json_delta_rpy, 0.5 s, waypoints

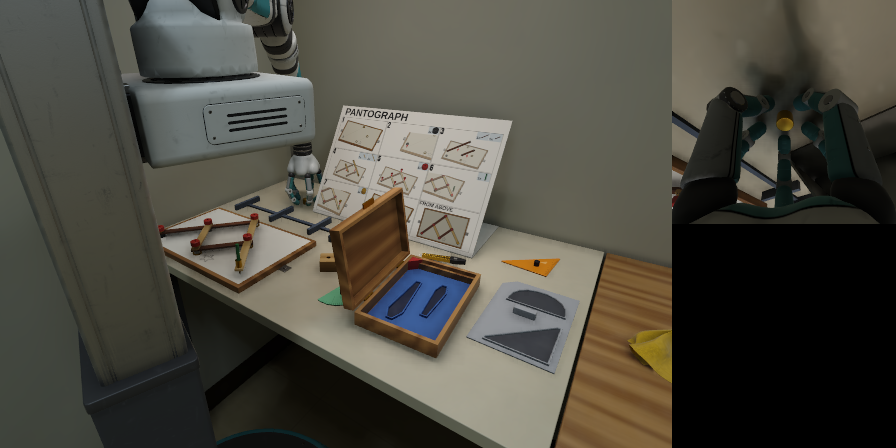R 468 515 798, 0 -1 -100, 36 -93 1, 47, tips 0 -32 146, 30 -10 146, 19 26 146, -18 26 147, -30 -10 147. Base. Camera -86 -539 1266, 48 76 -43, 84 -54 -2

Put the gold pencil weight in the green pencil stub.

{"arm": {"position": {"x": 0.8, "y": -2.1, "z": 0.0}, "rotation": {"roll": 0.5, "pitch": 0.2, "yaw": 0.0}, "grip": 0.23, "thumb": {"thumb_x": 0.0, "thumb_y": 6.0, "thumb_z": 0.0}, "index": {"index_x": -6.0, "index_y": 2.0, "index_z": 0.0}, "middle": {"middle_x": -4.0, "middle_y": -5.0, "middle_z": 0.0}, "ring": {"ring_x": 4.0, "ring_y": -6.0, "ring_z": 0.0}, "little": {"little_x": 7.0, "little_y": 2.0, "little_z": 0.0}}}
